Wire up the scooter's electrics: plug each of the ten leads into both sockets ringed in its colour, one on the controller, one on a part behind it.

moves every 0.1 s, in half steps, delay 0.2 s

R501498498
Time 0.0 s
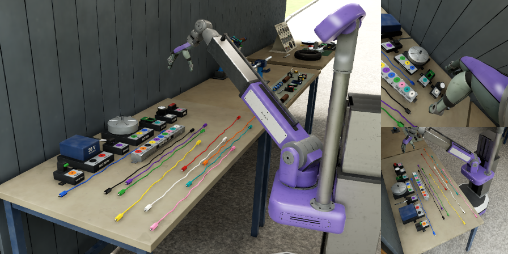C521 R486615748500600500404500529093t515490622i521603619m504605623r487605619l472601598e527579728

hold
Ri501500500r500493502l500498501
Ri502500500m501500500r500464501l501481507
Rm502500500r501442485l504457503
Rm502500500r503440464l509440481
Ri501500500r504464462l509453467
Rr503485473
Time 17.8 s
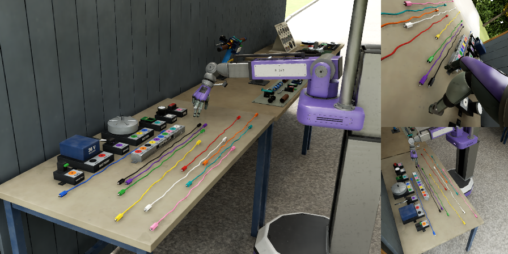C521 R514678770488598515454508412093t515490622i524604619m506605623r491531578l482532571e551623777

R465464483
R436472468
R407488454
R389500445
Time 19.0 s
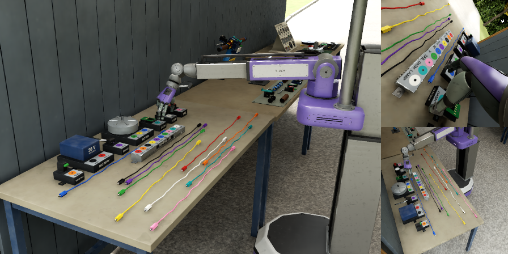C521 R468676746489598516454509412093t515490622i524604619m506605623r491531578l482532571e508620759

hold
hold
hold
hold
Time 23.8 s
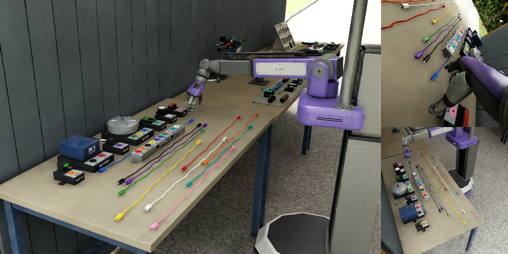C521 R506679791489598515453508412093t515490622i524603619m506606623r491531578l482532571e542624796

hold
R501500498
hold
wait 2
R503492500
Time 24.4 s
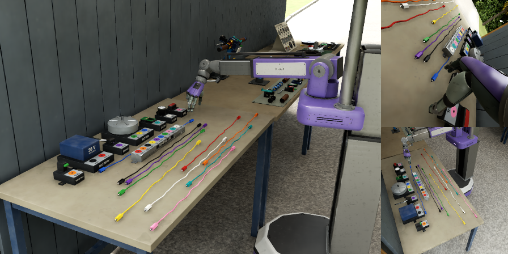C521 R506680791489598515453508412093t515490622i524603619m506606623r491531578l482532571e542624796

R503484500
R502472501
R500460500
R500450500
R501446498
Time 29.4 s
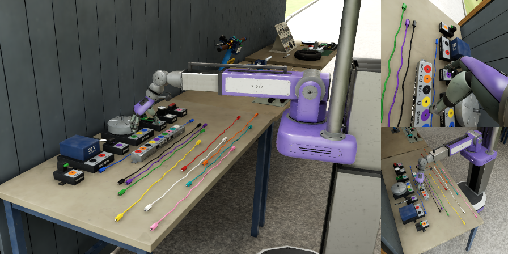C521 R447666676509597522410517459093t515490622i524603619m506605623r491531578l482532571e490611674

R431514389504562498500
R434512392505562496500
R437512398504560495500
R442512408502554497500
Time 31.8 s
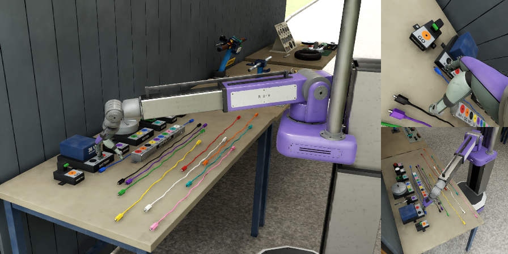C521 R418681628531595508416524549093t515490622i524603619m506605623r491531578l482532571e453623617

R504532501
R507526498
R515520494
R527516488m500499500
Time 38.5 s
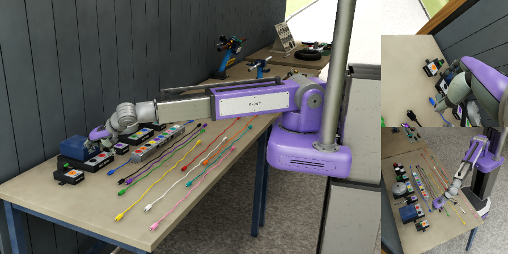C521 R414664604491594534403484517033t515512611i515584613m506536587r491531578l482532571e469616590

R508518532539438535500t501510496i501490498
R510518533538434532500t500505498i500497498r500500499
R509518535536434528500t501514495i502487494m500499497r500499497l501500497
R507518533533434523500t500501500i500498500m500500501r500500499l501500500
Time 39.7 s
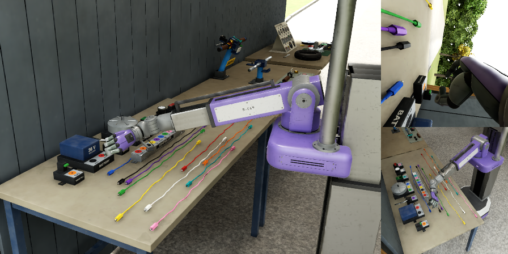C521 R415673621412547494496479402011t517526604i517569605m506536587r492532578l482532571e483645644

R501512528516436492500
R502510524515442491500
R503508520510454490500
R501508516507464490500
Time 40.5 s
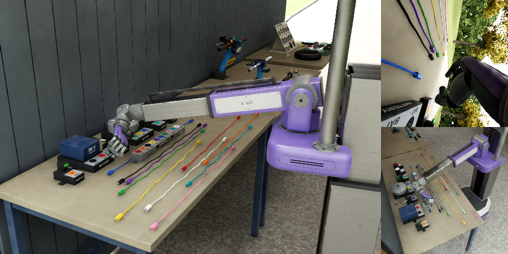C521 R416680628439558447562493422011t517526604i517569605m506536587r492532578l482532571e452643667

R502504501
hold
hold
hold
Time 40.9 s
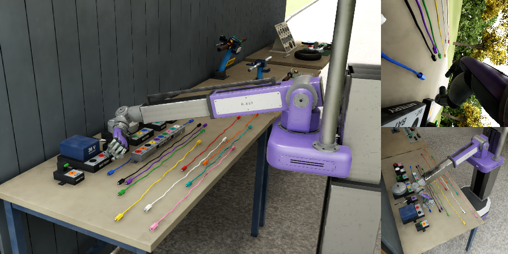C521 R416682628440558446563493422011t517526604i517569605m506536587r492532578l482532571e450646668

R503506500500498500500t500504500i500496500
R503518500500494500500t501506498i501494498m500500499r500499498l501500499
R502530501500488500500t500501500i500499500m500501500r500499500l501500500
R502538501500486500500t500500499i500498499
R502544501500488500500t501507497i502491496m500499498r500499497l501500498
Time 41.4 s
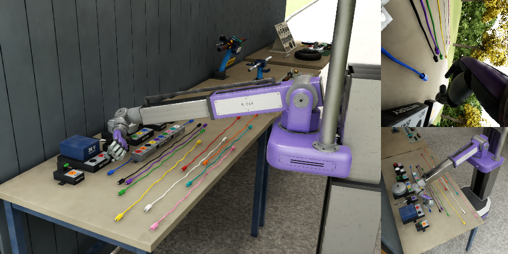C521 R416685628441558444565493424005t518530603i518565605m506536586r492531578l482532570e450647668

R502544501502490501500t500499500i500499500m500500501r499500500l500500501
R502540501t500499501i500503501m500500501r500501500
R503534500i499505502r500501501
R503524500
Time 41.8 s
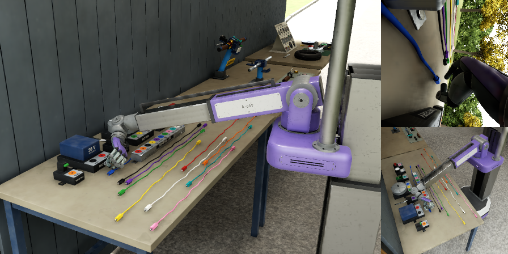C521 R416694628446558440571493430002t518532603i519562603m506536586r491531578l482532570e445655668

R503514500
R502506501
hold
Rt503499501
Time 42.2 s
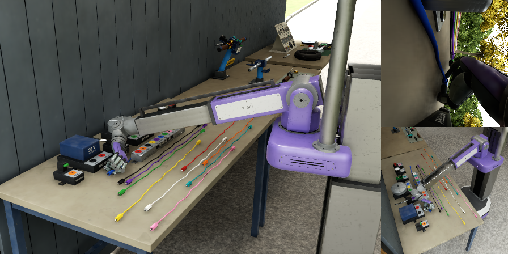C521 R416699628446558440571494430005t516531603i518565605m506536587r492532578l482532571e445660668

Rt503498502
Rt502500501i500499500
Rt502504502i500496500
Rt502504501
Rt502504501i501495500
Rt502500500i500499499
Rt502501499i500497498m500500499r500499499l501500499
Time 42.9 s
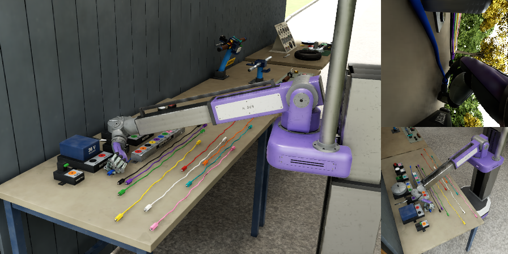C521 R417699628446559440571494430002t516533604i518563605m506536587r492532578l482532571e445660668

Rt502504498i501494497m500498496r500499496l501500497
Rt502506497i501493496l502499496
R502502501t502505498i501493497m500498496r500499496l502499496
Rt502506498i501493497m500498496r500499496l502500496
R502500501m500498496r500499496l501499496
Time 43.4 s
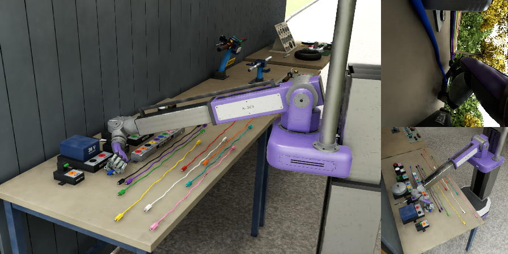C521 R416699628446559440571494430000t516534603i518562604m506535584r492531576l482531568e445660668

Rm500499496r500499496l501499496
R502498501t502506498i502492496m500499496r500499496l501499496
R502488501m500499496r500499496
R502478501m500499496r500499496l501500498
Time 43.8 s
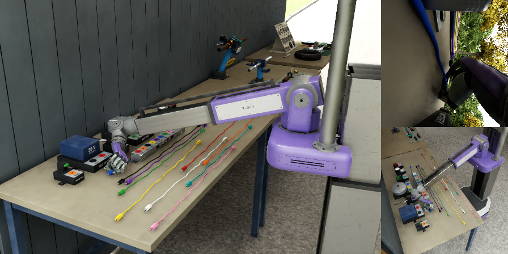C521 R416699628446559440571494430000t516535603i518561604m507533579r492530572l483530563e445660668

R502470501t501505498i501494497m500499496r500499496
R502470501t500503499i500497499r500500496l500501499
R502478501t500502499i500498500m500501498
Rm500501500r499501499l500501501
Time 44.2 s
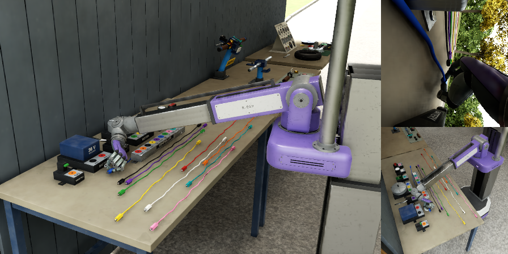C521 R416696628446559440571494430000t517535604i520560604m507532574r492528568l484530559e445657668

Rt500502498m500501502l500501503
Ri500497498
hold
hold
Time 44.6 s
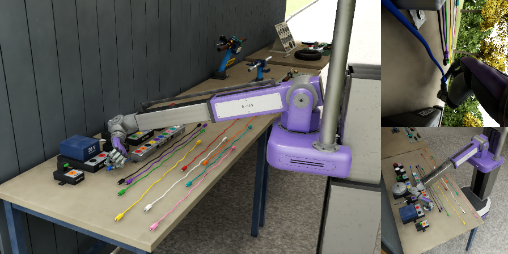C521 R416693628446559440571494430000t518535604i519561605m507532573r492529567l483531559e445655668

R503498500
hold
R503500500
hold
R503498500
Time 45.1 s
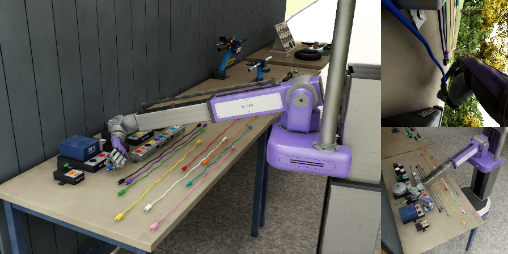C521 R416693628446559440571494430000t518535604i519561604m507532574r492529567l483531560e445655668

hold
R503494500t499504497i501495497m500501501r500500499l501500502
R502490501t500508495i502491495m500501500r500500498l501500501
R502482501m500500498r500500497l501500499
R502472501t500510495i501490495m500499497r500500496
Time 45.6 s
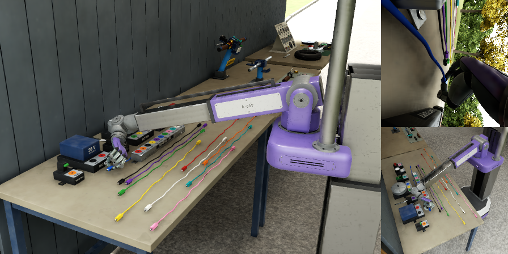C521 R416693628446559440571494430000t517535604i519560604m507533575r492529568l483531560e445655668

R504466501m500499497r500500496l501500499
R503462502500502500500l501500499
R504462505498506503500t501510494m500500498
R503458510495510506500
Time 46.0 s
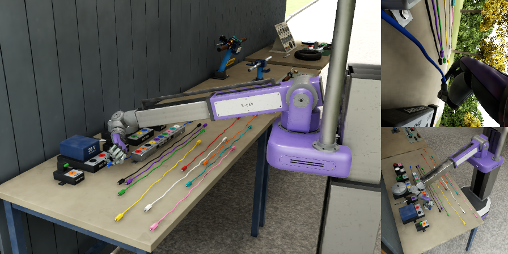C521 R417688628446559440571494430000t517535604i519559604m507532572r492529565l483531558e445651668

R506452515493514510500
R507446520490520513500
R509440527489528517500
R510432533487534520500
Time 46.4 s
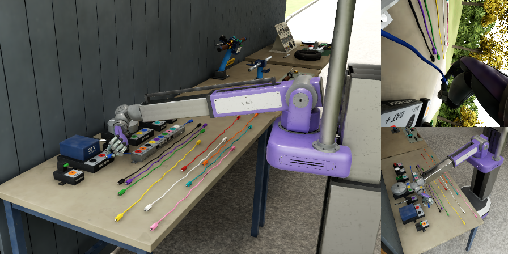C521 R417679630438554442565494425000t517536604i519559604m507532570r492529565l483531557e450645670

R512428537486538525500t501511493i502490495r500500498
R511428541485544529500t501513491i503488493
R515424547486556532500t501515490i503486492
R517422553487566533500t502517489i502485490
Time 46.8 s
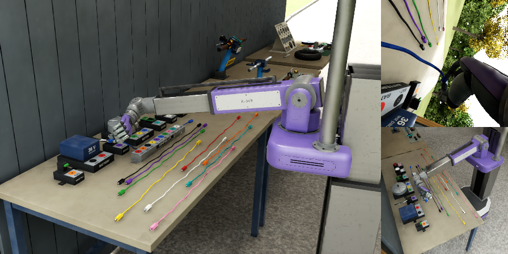C521 R417665637419538456546495411000t517536604i519560604m507532570r492529564l483531557e464638674

R517424556487572530500t502519487i501483489
R518424559485578529500t503521485i504481487
R520428563485580523500
R522432563481574515500i504482487
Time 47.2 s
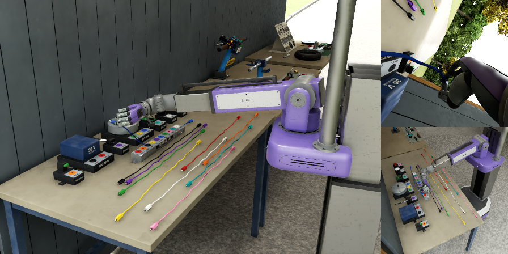C521 R419648650401516497501490401000t516536604i519559604m507532570r492529564l483531557e487634671

R522438563477568510500
R521444561474564505500
R521452561471560498500
R521460561469556494500
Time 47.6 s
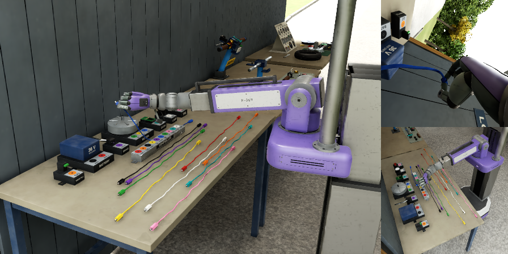C521 R423634665411511545454474415000t517536604i519559604m507532570r492529564l483531557e502628659

R522466560466552492500
R524474561461548488500
R522482557464540488500
R517488546468530486500
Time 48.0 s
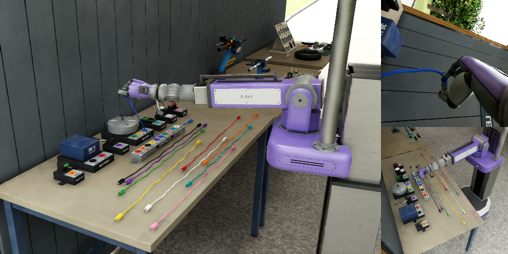C521 R428628679435529570425461446000t517536604i519559604m507532570r492529564l483531557e505619653

R516492538473522486500
R516496535473518486500
R521504549463522482500t502519485i504483489
R525512557455524476500i504483488
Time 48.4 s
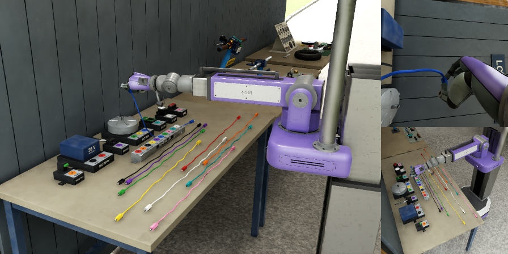C521 R432627688454551573412461472000t517536604i519559604m507532570r492529564l483531557e504610653

R531522559448522473500t502520484i504482488
R535528557442520471500i504482487
R537534554436514471500
R540540553432510470500
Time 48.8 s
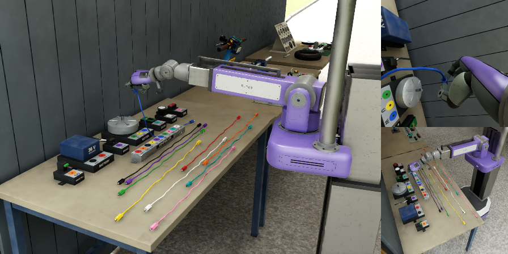C521 R438632699476579556404473498000t517536604i519559604m507532570r492529564l483531557e500600662

R546544548426506471500
R548548542422502473500
R548552532425496476500
R549556522431490478500
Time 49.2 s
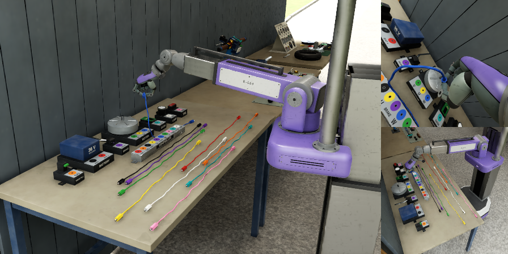C521 R447641708499599512401497512000t517537604i519559604m507532570r492529564l483531557e496594685

R549556512438486482500
R545558504446482489500
R538558499455482493500
R532558494462482496500
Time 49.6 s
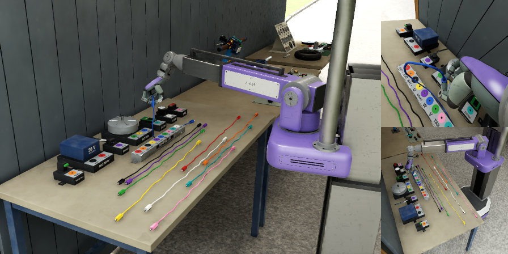C521 R457653711514593466401515501000t517537604i519559604m507532570r492529564l483531557e496602712

R526556492468484498500
R520550493476488499500
R515546494483492499500t502519484i504483489
R510542493489494501500t501515488i502487493m500500499l500500499
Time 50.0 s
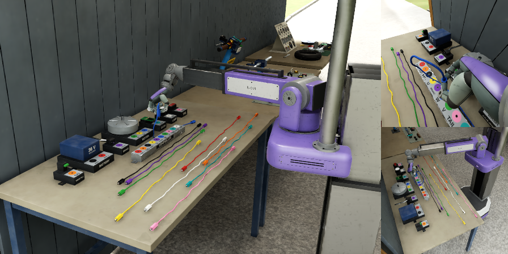C521 R463664709522581446403516484000t517537604i519559604m507532570r492529564l483531557e497617725

R506542495t500510491i502491496r500500497
R504546498t500510492i501492496r500500498
R502548501500500500500l501500501
R502546501
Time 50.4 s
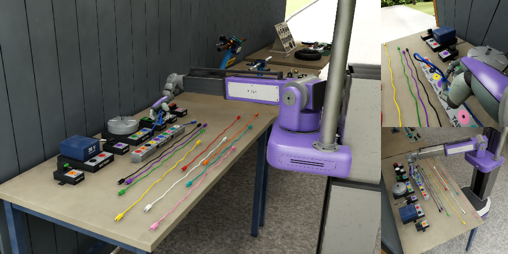C521 R465673708524577441403514480000t516537604i521560605m507532569r492529563l483531555e497628728

R502534501
R501520498
R501508498
hold
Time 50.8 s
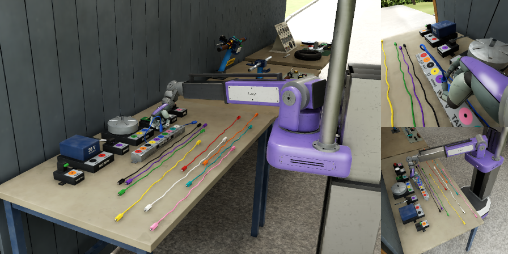C521 R465682708524577440403514480000t516537603i520561605m507532569r493529563l483531556e497637729

R503498500
hold
Rt502509494m500500501r499500500
hold
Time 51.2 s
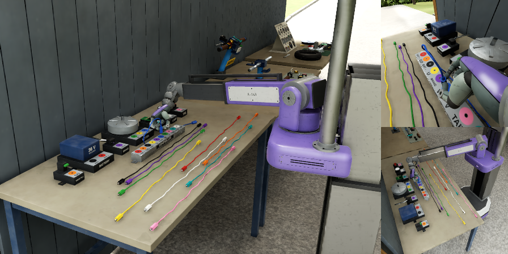C521 R465683708524577441403514480000t516537603i520561605m507532569r493529563l483531556e497638729

R500500500
R499502504499500502500
R500508507499500504500
R501512506
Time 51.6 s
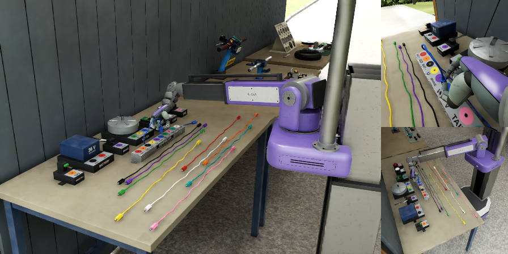C521 R465683708524577441403514480000t516537603i520561605m507532570r492529564l483531556e497638729

R500512503499500502500
R502512501
R503510500
R503506500
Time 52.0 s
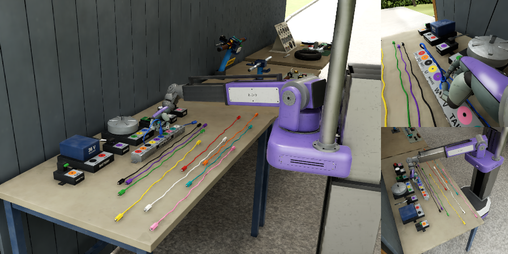C521 R465686710522577440403512480000t516537603i520560605m507532570r492529564l483531556e497640730

hold
R500502500t502510494i501489494
R498502499t502512492i501487492
R497504498t502514491i502485491
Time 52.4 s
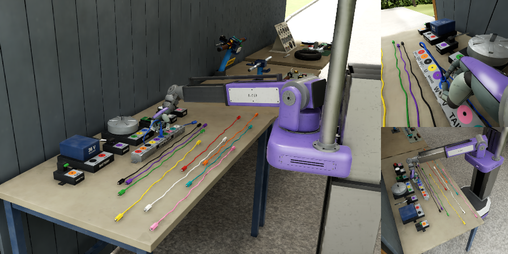C521 R465687710522577440403512480000t516537603i520560605m507532570r492529564l483531556e497642730

R500504497t502516489i502484489
R502504497t502519487i504482488
R504504495t502520485
hold
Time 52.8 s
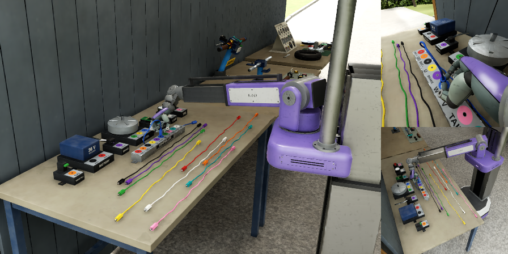C521 R465687710522577440403512480000t518537603i520559604m507532570r492529564l483531556e497642730

hold
hold
R500508497
R500514497
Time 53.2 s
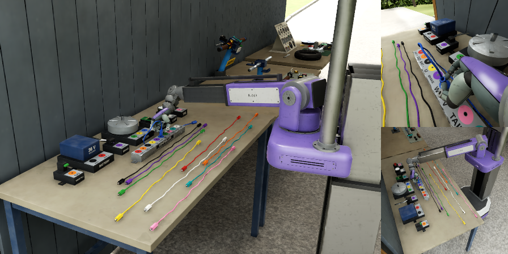C521 R465687709522577440403512480000t517537604i519559603m507532570r492529564l483531556e497642730

R501516496t502521483i503484490
R502516497
R501512498t503516489i503486490
R501508498
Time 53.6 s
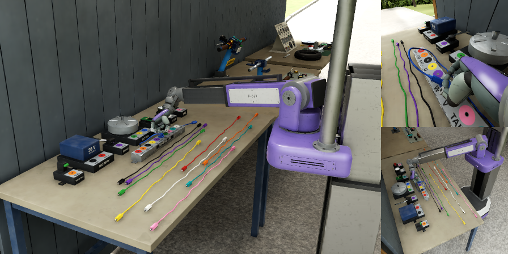C521 R465690709522577440403512480000t517543601i520552600m507532570r492529564l483531556e497644730

Rt503517489
Rt503517488i503485489
Rt504517487i504485488
Rl500500501
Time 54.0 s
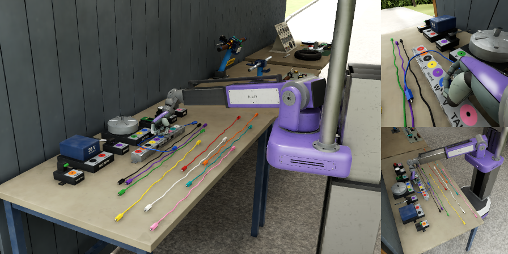C521 R465692709522577440403512480000t517544602i520552601m507532570r492529564l483531556e497646730

R501494498t503513490i503489490m500500502r500500501l500500502
R501490498t502502498i501499497m500501507r500501506l500501508
R503482500t501491502i499509502m500503514r499502512l501500510
R504476498t500488503i499512504m500502509l500501507
R508476496m499503509r499502506
